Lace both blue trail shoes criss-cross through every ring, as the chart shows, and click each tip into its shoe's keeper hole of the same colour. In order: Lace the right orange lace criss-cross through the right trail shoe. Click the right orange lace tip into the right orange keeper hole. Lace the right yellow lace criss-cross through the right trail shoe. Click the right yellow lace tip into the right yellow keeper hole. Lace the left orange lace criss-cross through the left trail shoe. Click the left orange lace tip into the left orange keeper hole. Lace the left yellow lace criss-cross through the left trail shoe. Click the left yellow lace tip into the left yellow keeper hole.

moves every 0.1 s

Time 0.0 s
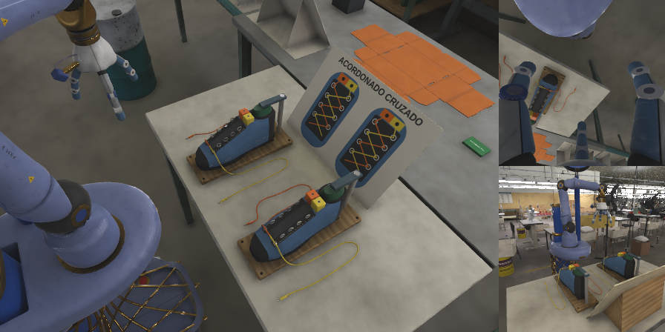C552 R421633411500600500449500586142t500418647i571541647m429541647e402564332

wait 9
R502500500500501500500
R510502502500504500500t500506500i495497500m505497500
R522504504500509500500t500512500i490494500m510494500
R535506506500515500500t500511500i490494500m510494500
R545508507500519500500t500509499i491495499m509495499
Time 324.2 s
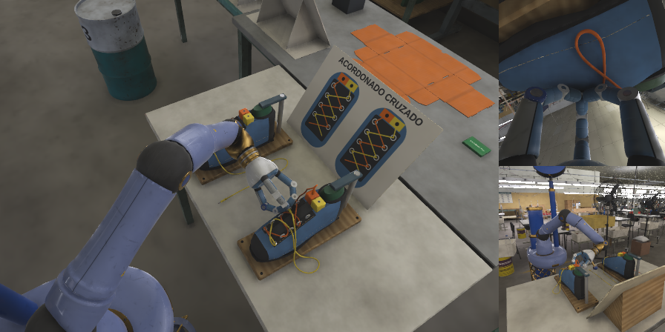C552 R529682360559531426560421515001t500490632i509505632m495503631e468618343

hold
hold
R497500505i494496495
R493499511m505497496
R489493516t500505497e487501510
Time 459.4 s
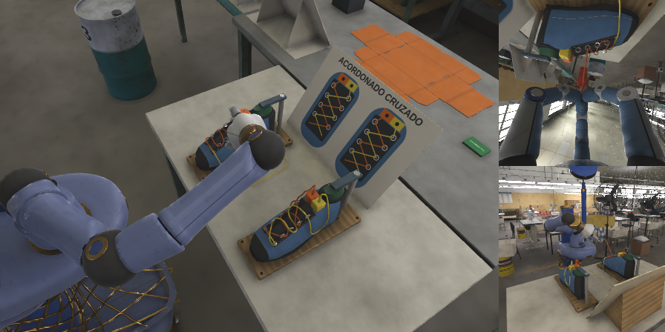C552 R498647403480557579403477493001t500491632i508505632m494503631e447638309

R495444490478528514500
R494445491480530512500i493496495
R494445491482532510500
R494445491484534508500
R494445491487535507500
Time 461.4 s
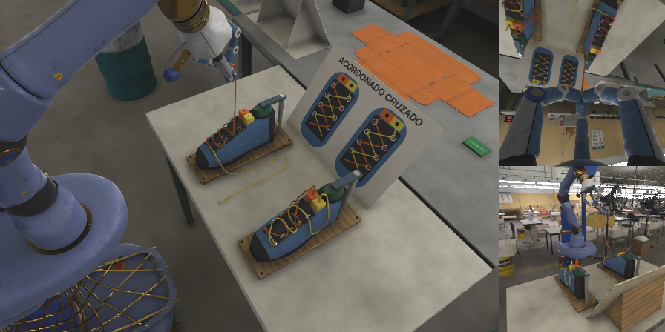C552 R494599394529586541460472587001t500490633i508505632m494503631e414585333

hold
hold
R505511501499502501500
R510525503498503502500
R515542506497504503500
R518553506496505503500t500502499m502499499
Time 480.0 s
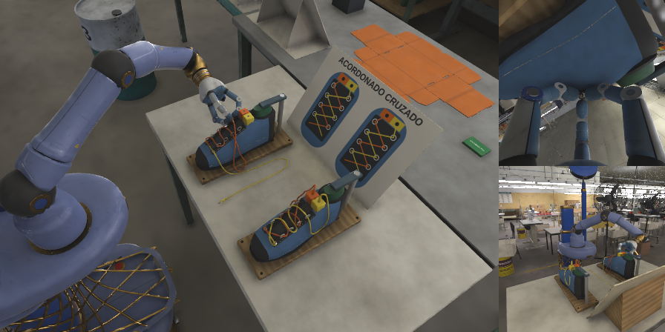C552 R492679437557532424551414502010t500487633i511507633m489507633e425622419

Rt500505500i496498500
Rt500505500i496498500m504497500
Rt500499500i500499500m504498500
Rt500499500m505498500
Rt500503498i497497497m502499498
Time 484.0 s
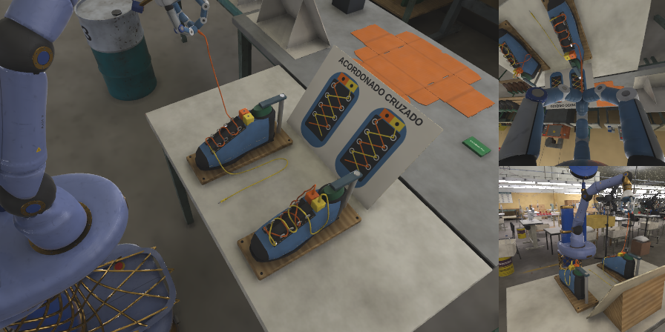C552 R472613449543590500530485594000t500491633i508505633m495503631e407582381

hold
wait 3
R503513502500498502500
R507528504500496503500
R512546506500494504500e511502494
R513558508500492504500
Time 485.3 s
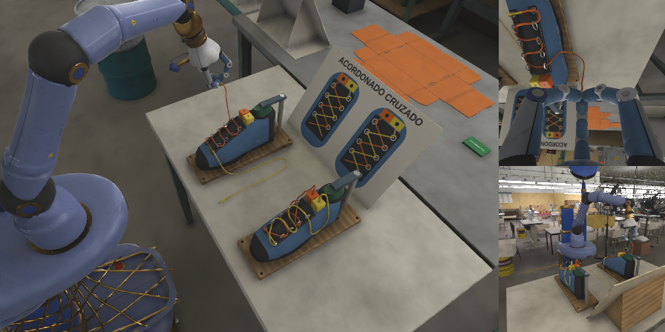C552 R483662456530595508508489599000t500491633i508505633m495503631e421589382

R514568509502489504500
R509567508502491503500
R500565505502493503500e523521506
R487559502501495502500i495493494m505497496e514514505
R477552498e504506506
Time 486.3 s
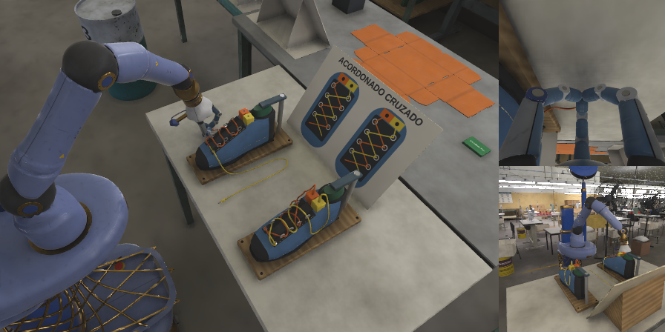C552 R470708455524596514496487599000t500491633i508505633m495503631e429597388

R482507490
R489504494t500504497
hold
hold
R500500500
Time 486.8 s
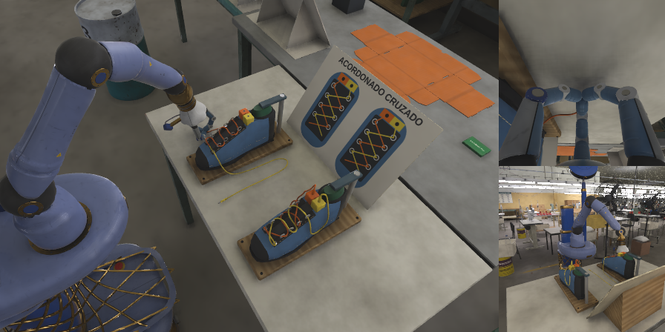C552 R466710453524596513496487599000t500491633i509504633m495503631e427596388

hold
hold
hold
Rt500503499i497498498m502499499
Rt500501500i499499500m501500500
Rt500499500i501500500m499500500
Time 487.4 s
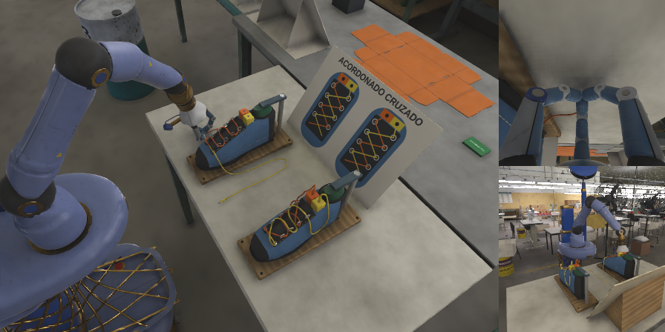C552 R466710453523596513496487599001t500491633i509504633m495504632e427596388

Rt500498500i501501500m499501500
Rt500498499i502501499m498501499
Rt500497499i502501499m497501499
Rt500495499i504503499m494503500
Rt500496500i503502500m495503501
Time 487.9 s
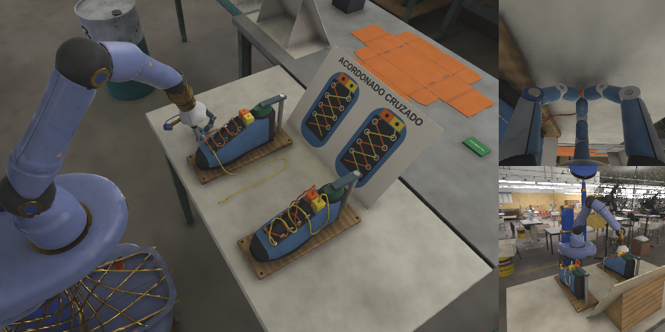C552 R466710453523596513496487599008t500487632i512506632m491505631e427596388

Rm496502501
Ri500501500m498501501
R500498500500499500500
R500492500
R501489501498496501500
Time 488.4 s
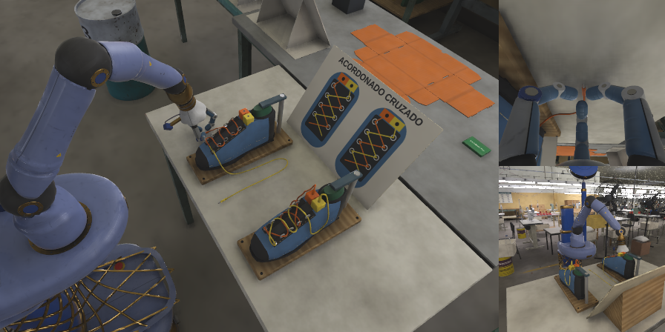C552 R466709453523596513496487599014t500485632i513507633m487507632e427595388

R503491503495490504500
R506496505492484508500
R507500507490478510500
R507501507490476511500
R506502506492479511500
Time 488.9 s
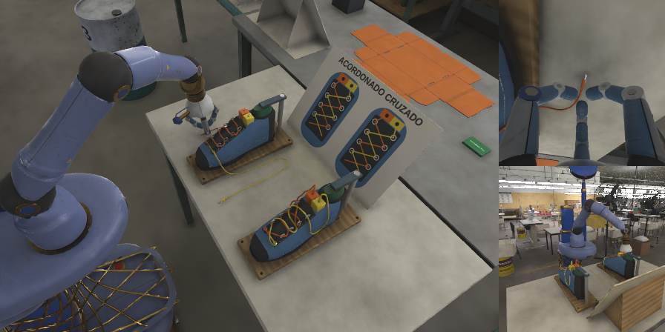C552 R468707455508600504467498594014t500485632i513508632m487507632e437603387

R505502504495485508500
R502501502497492504500
R500500501
hold
hold
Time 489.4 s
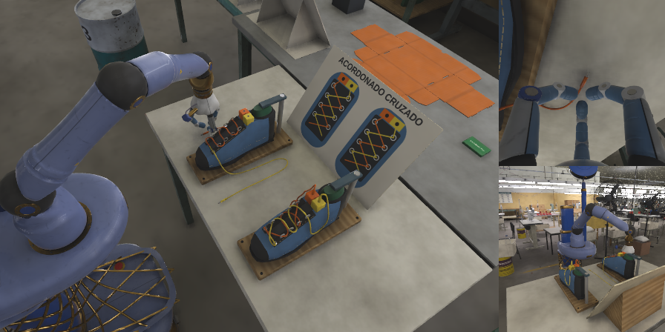C552 R469707456500600500454500589014t500485632i513508632m487507632e441609388

R500505500500498500500
R499511500500495500500
R498513501
R498511501501498500500
R499506500
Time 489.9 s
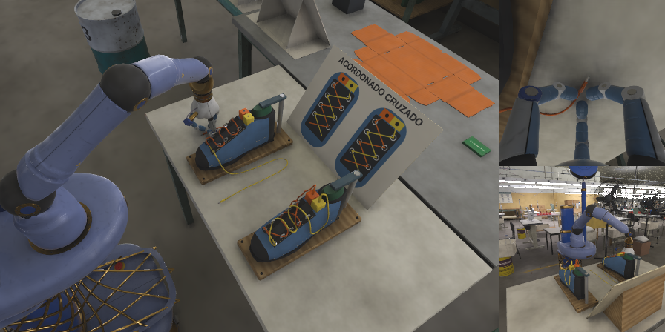C552 R469712456500600500449500586014t500485632i513508632m487507632e442611389

hold
hold
hold
hold
R500502500
R501503500
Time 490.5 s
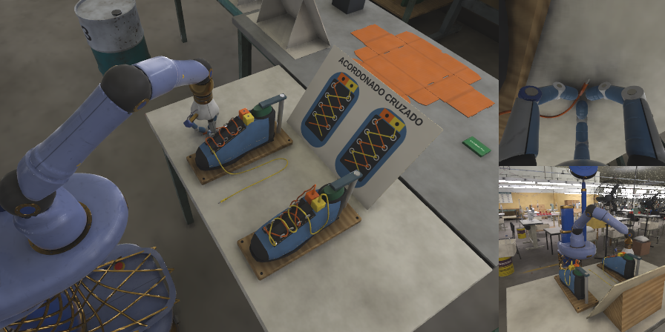C552 R469713456500600500449500586014t500485632i513508632m487507632e442611389

R501503500
R500503500
R500504500
R500499500
R500499500m499501501
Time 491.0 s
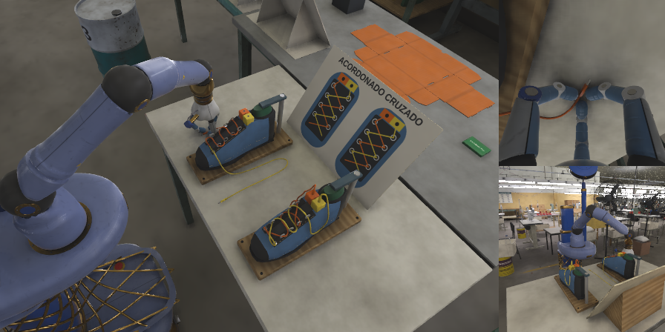C552 R469713456500600500449500586014t500485632i513508632m487507632e443612389

hold
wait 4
R499501499t500503500i498499500m502499500
Rt500505500i496498500m504498500
hold
Rt500504500i496498500m504498500
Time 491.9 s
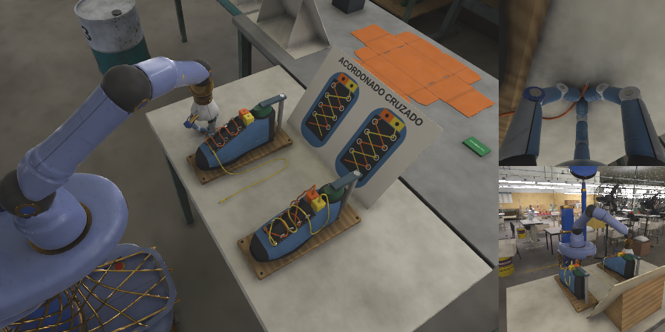C552 R468713456500600500449500586007t500489632i510506632m490506632e443612389

Rt500504500i496498500m504497500
Rt500499500i501500500
R500501500m504497500
Rm505497500
Rm504497500
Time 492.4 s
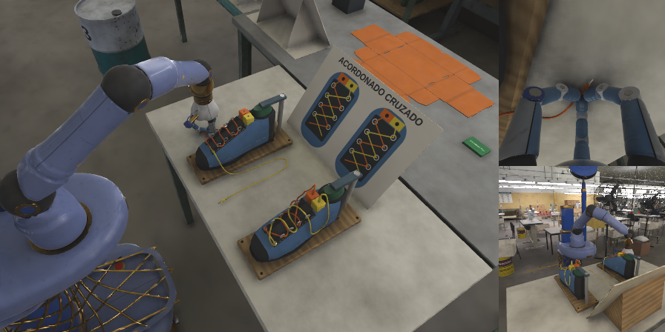C552 R469713456500600500449499586003t500488632i510506632m495503633e443612389

Rm504498500
Rm504497500
Rt500502499i498499499m502499498
Rt500504498i495497497m504498496
Rt500506497i492496495m507496494
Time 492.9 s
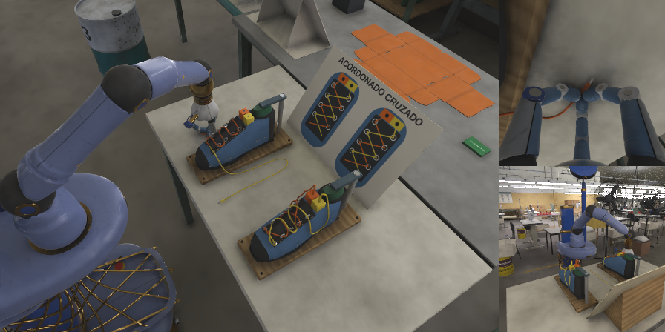C552 R469713456500600500449500586001t500489632i509505632m497502632e443612389

hold
Rt500505497
Rt500505497
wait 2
R500494500i495497497m506496495
R500487500t500504498i496497497m506496496
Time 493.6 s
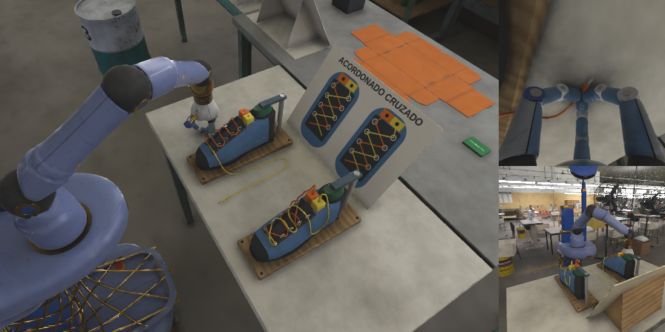C552 R468713456500600500449500586000t500489632i508505631m497502632e442611389

R500480500t500503498i497498498m504497497
R500478500t500502499i499499499m503498498
R500485500
R500494500i498499499
hold
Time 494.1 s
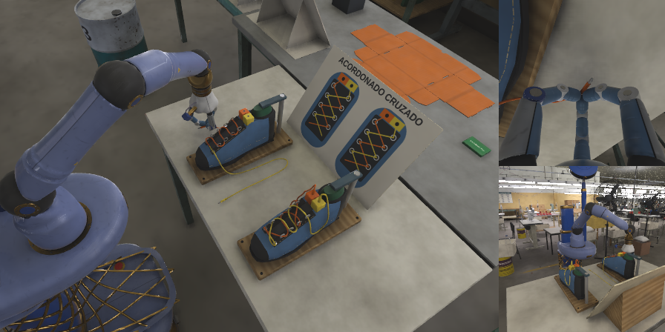C552 R468705456500600500449500586001t500489633i509505632m497503633e440608387

hold
R500495500
R500489500499500499500t500500501i496498500m503497500
R501483501499503497500t500500501
R502478502499506494500t500500499i495497500
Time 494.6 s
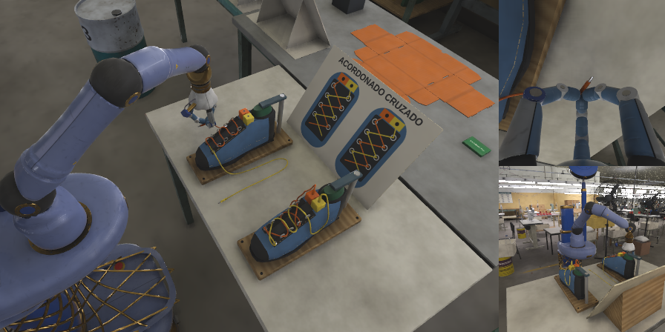C552 R469701456502600500451501587001t500488634i509505634m497502634e439606388

R504468503498511489500t500501499i494497499
R505460505498516484500
R507454505499518480500i493497498
R509453502500519477500i493496498
R514455498500518473500t500504497i494497495m507498495
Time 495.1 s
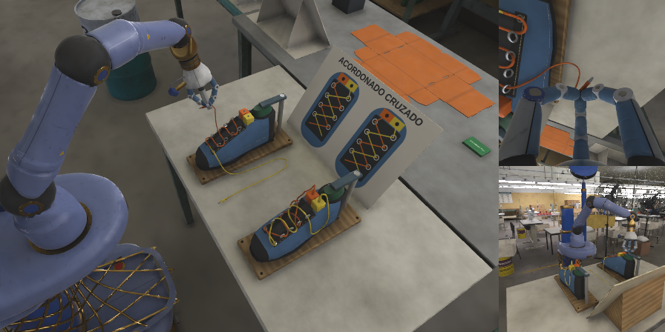C552 R473680458529595494478513597001t500487634i507503636m495500635e424595390

R518459493501518469500t500506497i493497494m509497494
R521465487502516465500i493497494e472486503
R524470483502513463500
R526474481502511462500
R527476480503509462500
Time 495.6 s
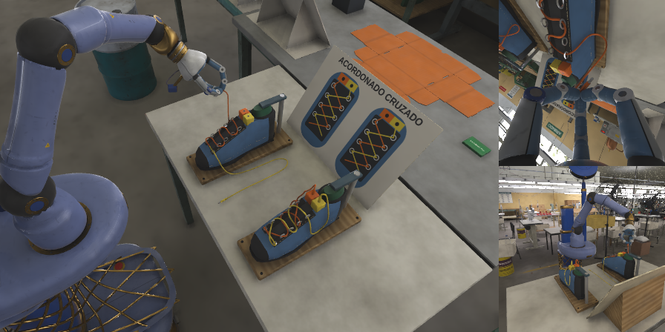C552 R486662451575564483513511599000t500488634i506503634m495500635e411588393

R527480480504507462500
R526485480504505464500
R522498483501502469500
R519509486498501475500
R516515489497500481500
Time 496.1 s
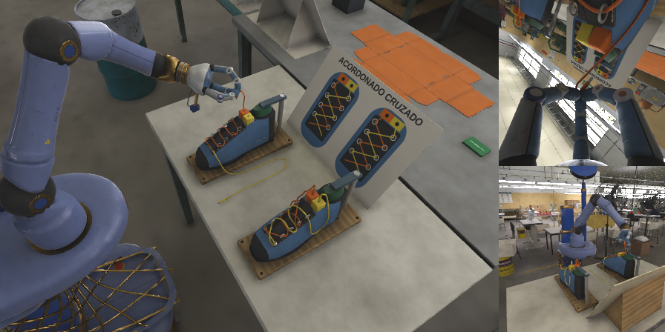C552 R499656441597514478523496597000t500489634i506503634m496500635e411593400

R513515491497499485500
R506510494498499491500
hold
hold
hold
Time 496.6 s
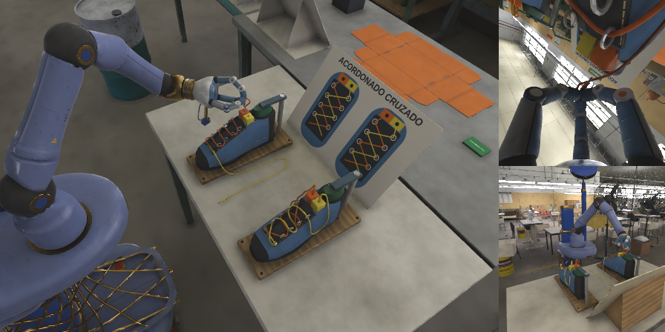C552 R502660439598500479521495598000t500489634i506503634m496500635e414598406

hold
R500502501
R499504501
R498505501
R498505500
R499506500
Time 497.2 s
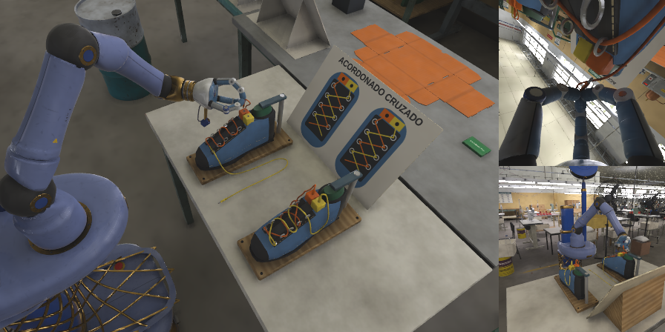C552 R501662439598500479521495598000t500488634i506503634m496500635e414599407

R500506500t500505496
R500505500
R500504500
R500504500
R500504500
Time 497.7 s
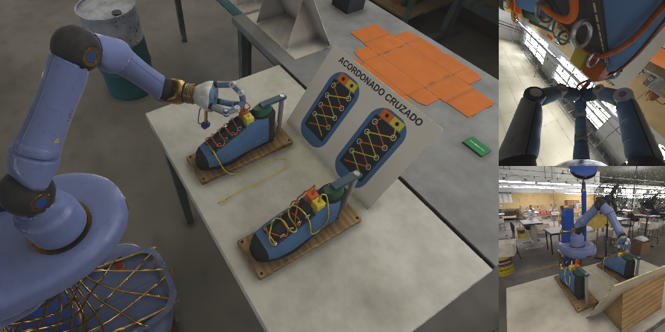C552 R501664439598500479521495598000t500488634i506503634m496500635e415601408

hold
R500499500
hold
hold
hold
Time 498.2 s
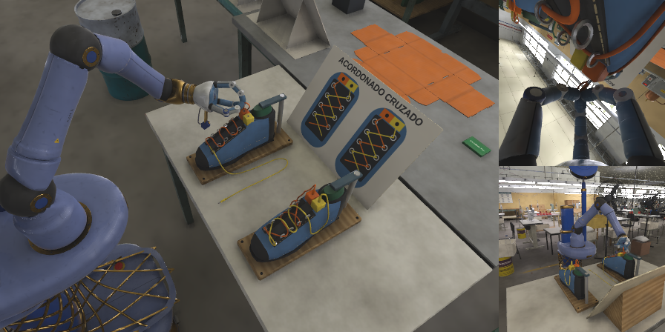C552 R501664439598500479521495598000t500488634i506503634m495500635e415601408

hold
hold
R500498500
R500496500500501500500
R500496500
hold
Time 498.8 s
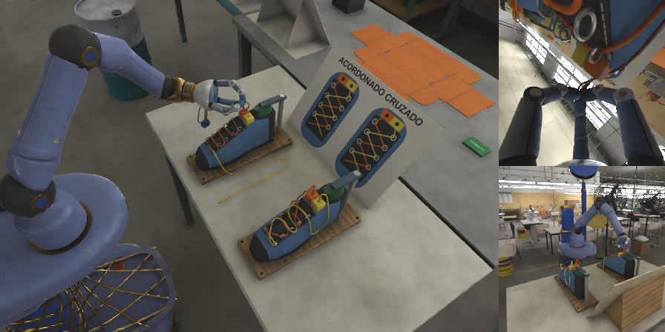C552 R501663439598500478522495597000t500488634i506503634m495500635e415600407

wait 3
R501501499
R501503499
R501504499
R500503499
R500503499
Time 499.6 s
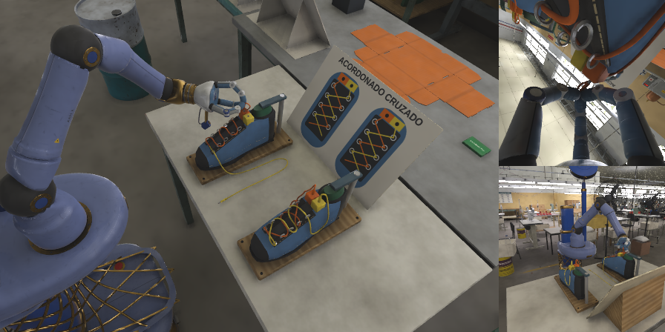C552 R502664439598500478522495597000t500488634i506503634m495500635e415601408

R500503500
hold
R500500500
hold
hold
hold
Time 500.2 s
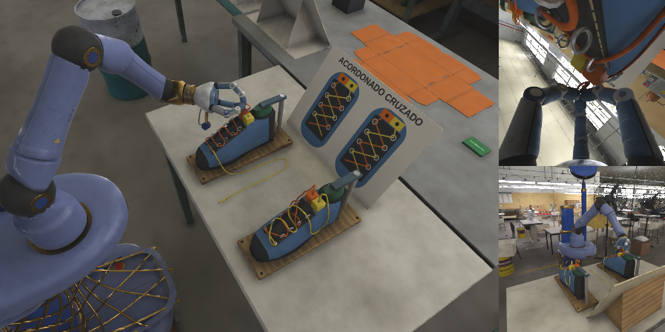C552 R502665439598500478522495597000t500488634i506503634m495500635e415601408

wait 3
R499500501
R499501502
R499502502501499500500
R500503501
hold
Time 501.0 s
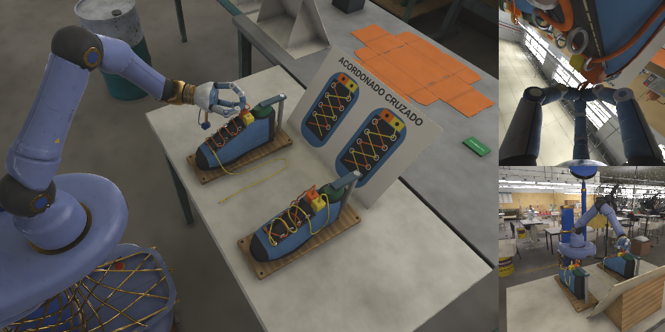C552 R501665439598500479521494598000t500488634i506503634m495500635e416601408

hold
hold
R500500500
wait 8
Rt500503497i497498496m505500495
Rt500500498i502501498m498504497
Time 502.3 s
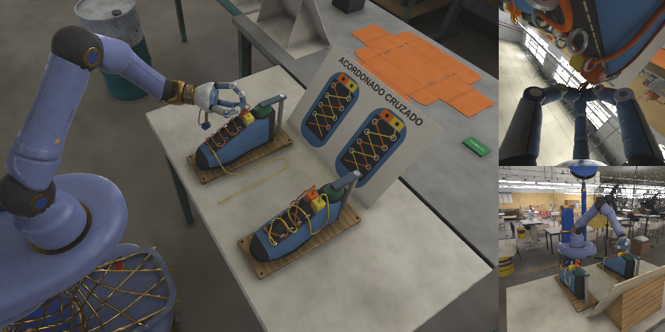C552 R502665439598500479521494598000t500488634i506504634m495501634e415601408

Rt500498498i505503498m493506497
Rt500498499i505503499m493506499
hold
R499499500
R495497501
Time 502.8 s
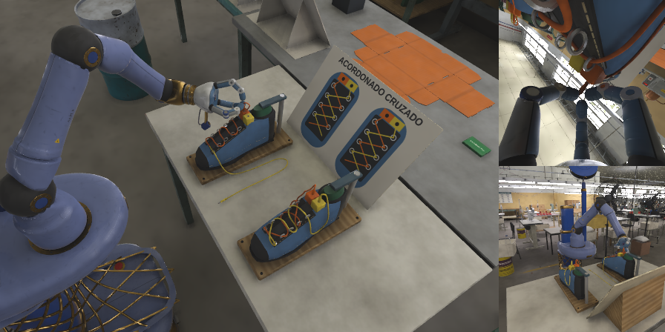C552 R501665439598500479521494598011t500486632i512507632m488507633e415601408

R491495502501501502500t500497500i503502500m497502500
R491492502505503509500
R493489502510505516500
R495486501515508523500t500499500
R497486501518511528500
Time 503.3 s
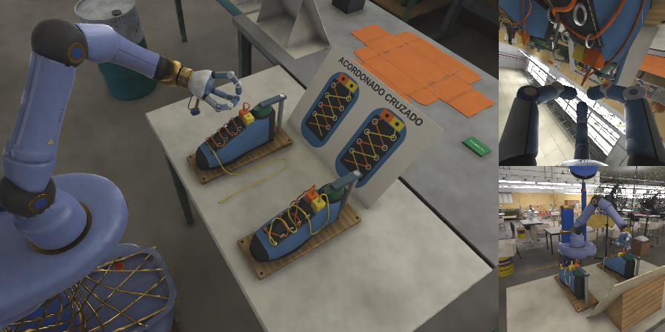C552 R497661440592529472533486593018t500483632i514509632m485509633e412594401

R499488500520511530500
R502491500520511530500
R504494499521511530500
R506498499521511531500
R507499497521511531500
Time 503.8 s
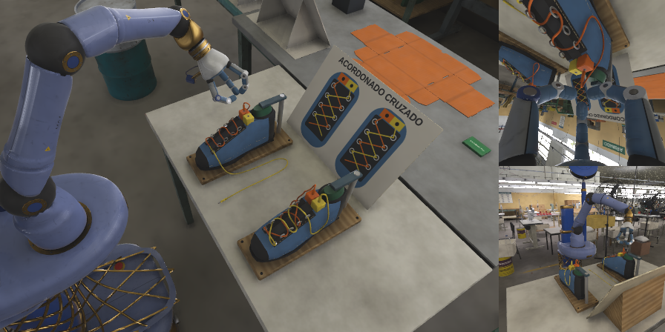C552 R497659440556580478560479577018t500483632i515509632m485509633e416589389

R508500497520511531500
R508501497518512532500
R508502496517512532500
R507503496513511527500
R505503497509508520500
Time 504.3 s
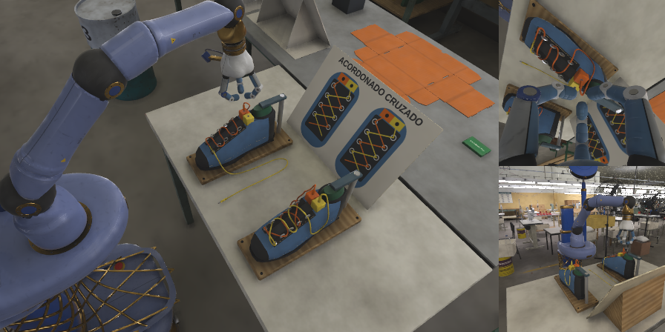C552 R499659440507600498581496559018t500483632i515509632m485509633e434600386

R502503498504505512500
R501503498501502505500
hold
hold
hold
R500501500
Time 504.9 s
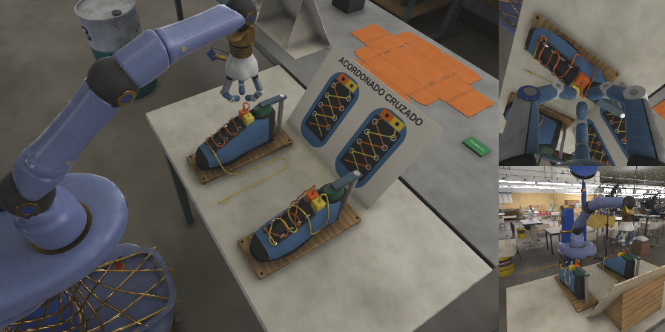C552 R500660439500600500582500557018t500483632i515509632m485509633e438605386

R501507500
R502513499
R502516499
R502515499
R501513500e504502495
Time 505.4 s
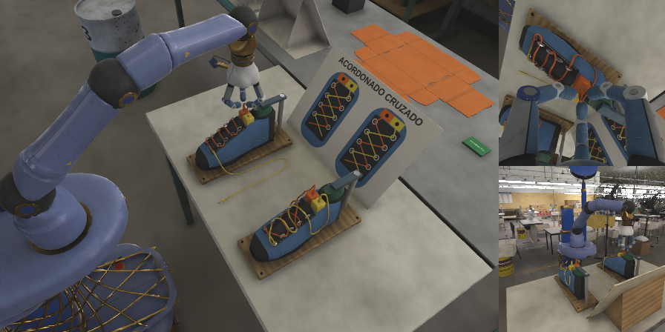C552 R501667439500600500582500557018t500483632i515509632m485509633e439606386

R500511500
hold
R500502500
hold
Rt500505500i496497500m504497500
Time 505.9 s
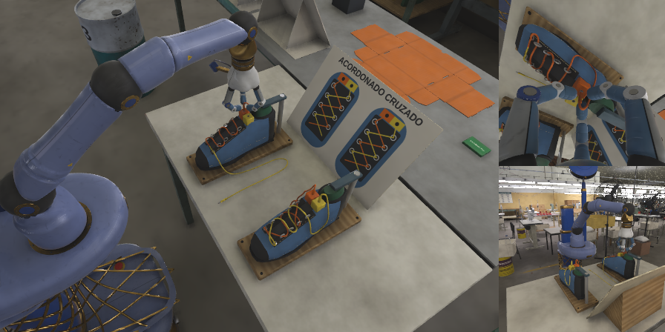C552 R501669439500600500582500557018t500483632i514509632m485509633e440606385

hold
Rt500505500i496497500m505497500
Rt500504500i496498500m505497500
Rt500504500i496498500m505498500
Rt500499500i496498500m501500499
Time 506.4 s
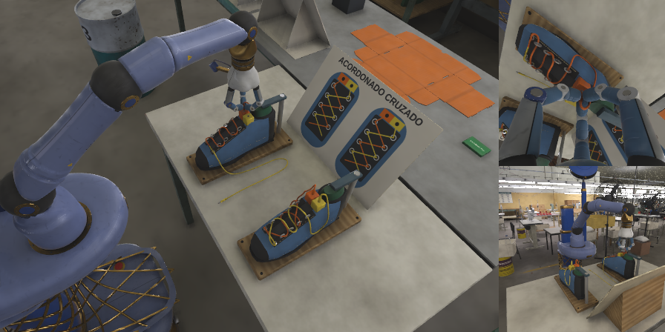C552 R501669439500600500582500557004t500490633i508505633m491506634e440606385

Ri496497500
Rt500499500i496497500
Rt500503498i497498497m504497497
Rt500508495i492496492m510494493
Rt500511493i488494488m514491489
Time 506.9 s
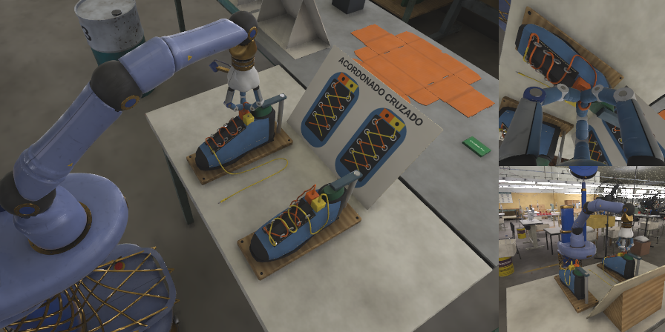C552 R501669439500600500582500557001t500490632i505502631m491505632e440606385

Rm514492489
hold
hold
R500500500
Ri488493490
R500502500
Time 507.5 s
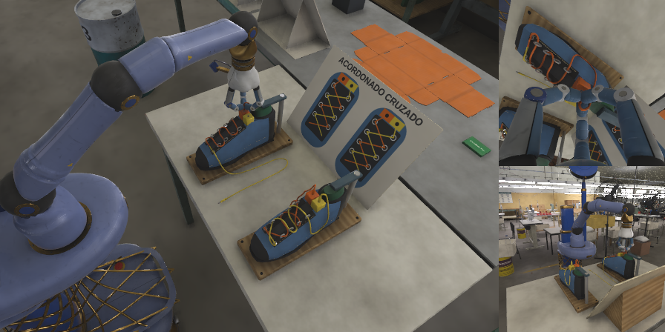C552 R501669439500600500582500557001t500491632i505503632m491505632e440606385

R500504500
R500506500t500510493i488493489m515491488
R500507500t500511492i486492487m517490486
R500508500t500513491i485491486m519489484
R501507500t500513490i484490485m520489483
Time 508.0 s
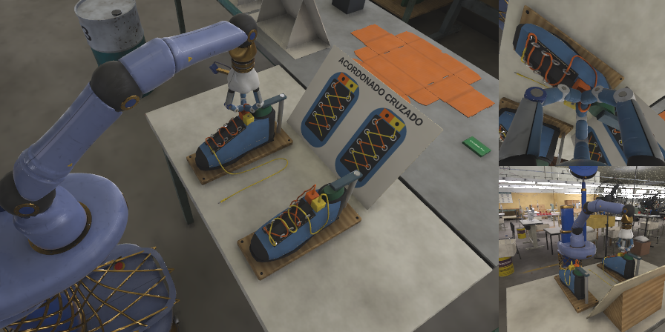C552 R501671439500600500582500557000t500491631i504503631m491505632e440606385

R501506500
R500507500
hold
hold
R501507499
hold
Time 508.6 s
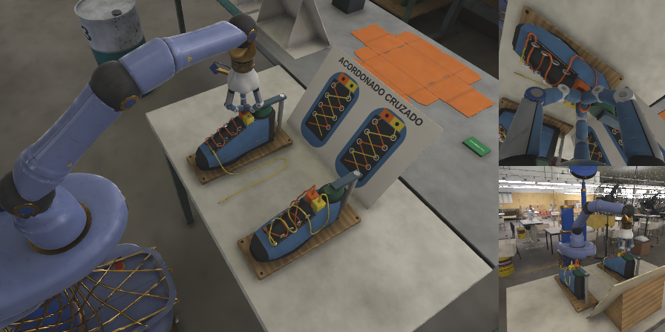C552 R501671439500600500582500557000t500491631i504503631m491505632e440606385

hold
R501504500
R500501500
R500499499
R500497499
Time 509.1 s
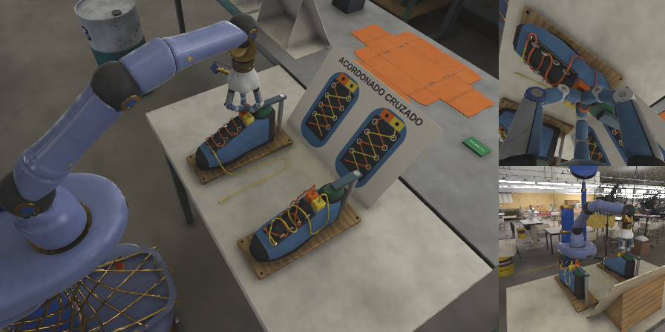C552 R501671439500600500582500557000t500491632i504503631m491505632e440606385

hold
hold
Rt500510493i488492489m516491487
Rt500511492i487492488m517491486
Rt500510493i489493489m515492488
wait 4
R500497499
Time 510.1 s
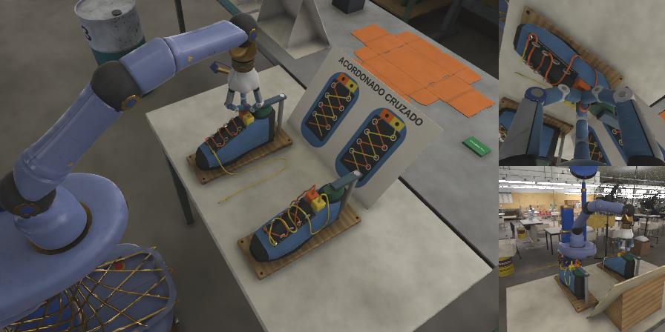C552 R501670439500600500582500557000t500491632i504503632m491505633e440606385

hold
hold
hold
R500497500
R500496500
